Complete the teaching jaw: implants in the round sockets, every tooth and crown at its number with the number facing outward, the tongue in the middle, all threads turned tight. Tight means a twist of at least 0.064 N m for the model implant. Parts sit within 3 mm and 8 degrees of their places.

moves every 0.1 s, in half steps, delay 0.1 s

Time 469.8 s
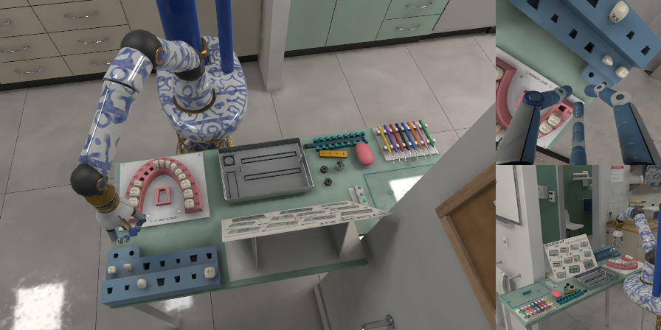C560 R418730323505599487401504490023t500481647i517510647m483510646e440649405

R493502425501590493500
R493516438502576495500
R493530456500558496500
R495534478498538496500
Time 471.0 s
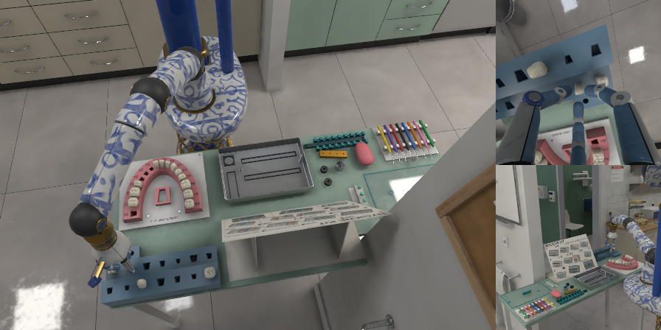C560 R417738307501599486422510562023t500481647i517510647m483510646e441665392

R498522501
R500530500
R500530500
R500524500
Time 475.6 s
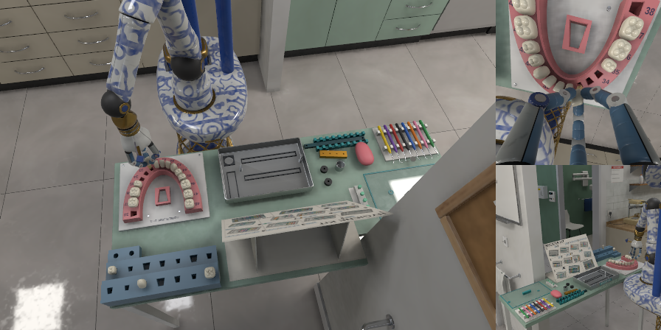C560 R420737388508599489401509513011t500487646i511506645m487507646e446624450

hold
R500502500505504497500
R500504496514510493500
R501506493514512493500
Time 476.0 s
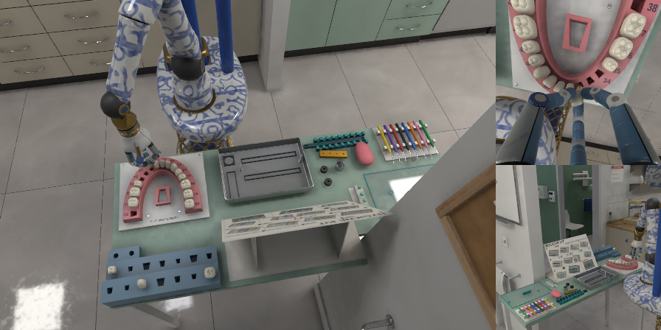C560 R421738388510599493402511517011t500487646i511507645m487507646e446624447

R501510497
R500510500
R500510500
R500510500
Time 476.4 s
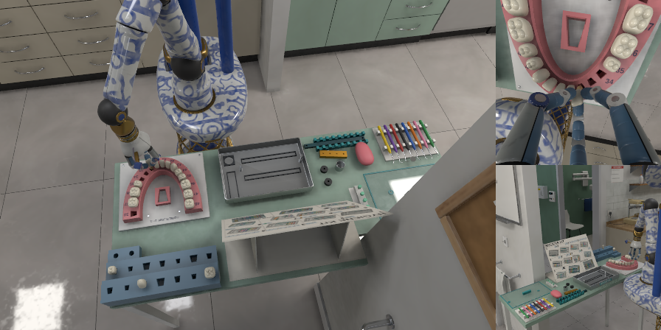C560 R421740388511599496403512520011t500487646i511507645m487507646e445625444

R500512500
R500510500
R500510500t499509495i489497495m514491492
R500510500
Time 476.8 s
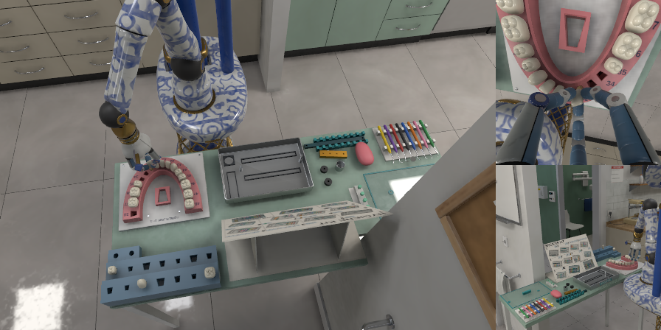C560 R421743388511599496403512520011t500488646i511507645m487507646e445626442

R500510500
R500512500
R500512500t499505497i493499497m510493494
R500510500t499505498i493499498
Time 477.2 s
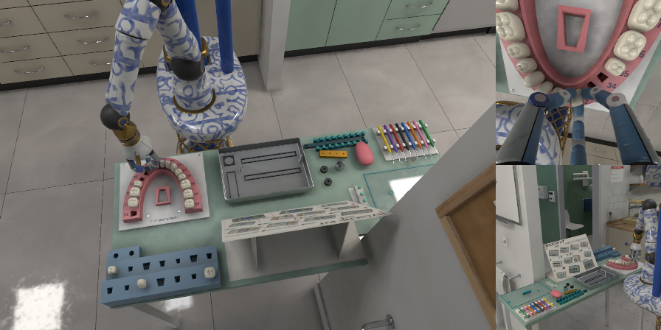C560 R420745388511599496403512520011t500488645i511507646m487508646e444626440

R500510500t499505498m511493494
Rm512492493
hold
Rt499507497i491497496m513492493
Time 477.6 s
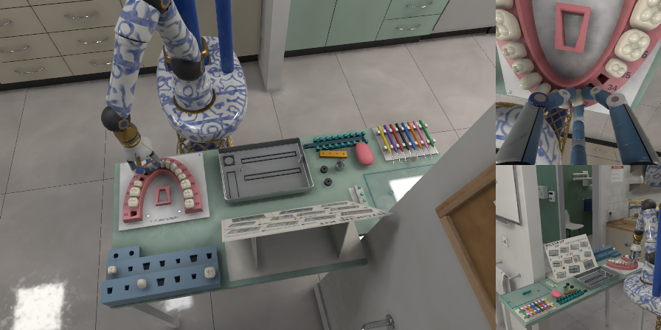C560 R420746388511599496403512520011t500487646i511508646m487508646e444627439

Rt499508496i490496495m514491492
R502500499502500499500t499506497i492497496m510493494
Rt500501499i498499499m503498498
Rt500499500i501500500m499500500
Rt500498500i502501500m499500500
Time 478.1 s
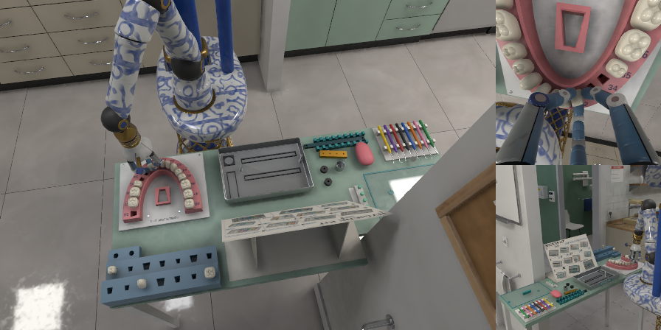C560 R420746388511599497403512520012t500487646i511508646m486508646e444627439

Rt500498500i502501500m499501500
Rt500497500i502501500m498501500
Rt500493500i506503500m494503500
Ri506503500m494503500
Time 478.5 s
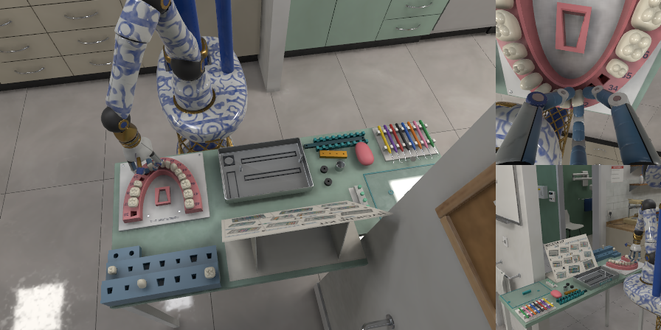C560 R421746388511599497403512520018t500484646i514509646m484510646e444627439

Rt500495500i505502500m496502500
Rm499500500
R500496500t500499501
R500484500
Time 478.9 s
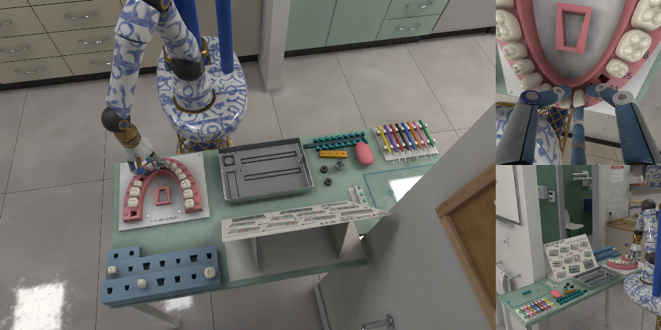C560 R421746388511599497403512520029t500478646i519511646m480512646e444627439

R499466498498496501500
R497448490496486502500
R494440474495472503500
R486456433491448505500
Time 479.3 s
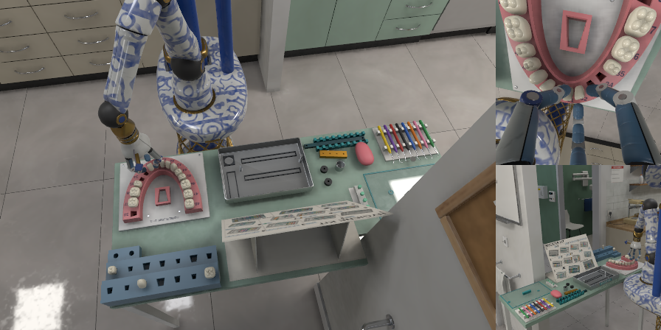C560 R420737386511599496401511512029t500478647i519511646m480511646e445625445

R478478399486426507500
R475492385484412508500
R477494388482408509500e468528438
R478494395480406513500
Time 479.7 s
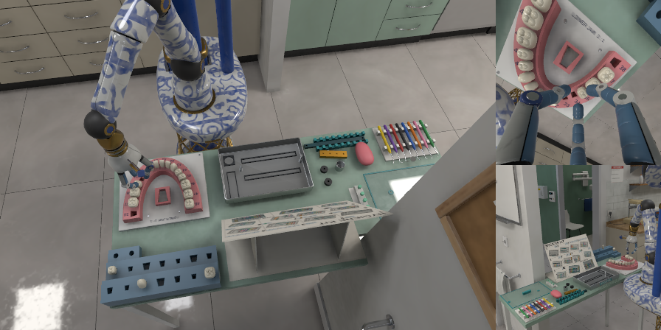C560 R416732364509599492411504455029t500478647i519511646m480511646e441630431

R477496397480406514500
R478496399481406516500
R477496397482406518500
R478496395482406518500
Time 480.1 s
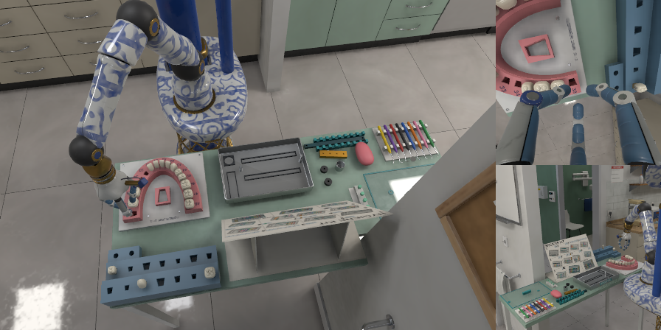C560 R412731341507599485463488408029t500478647i519511646m480511646e434638419

R477496393483408520500
R476496387482408522500
R478500390484416522500
R481514409488434520500
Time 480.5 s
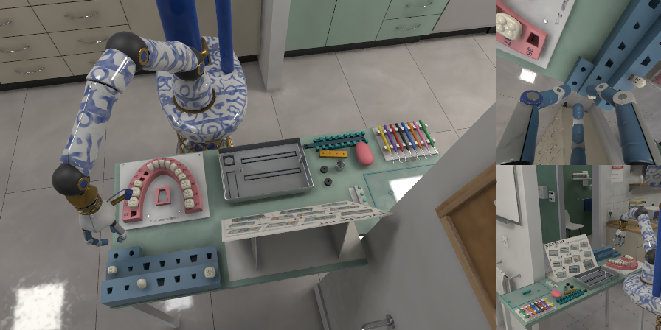C560 R407730317505597478533478408029t500478647i519511646m480511646e427653405

R484528434489452514500
R493534463493470508500
R495534487496486505500
R499524498
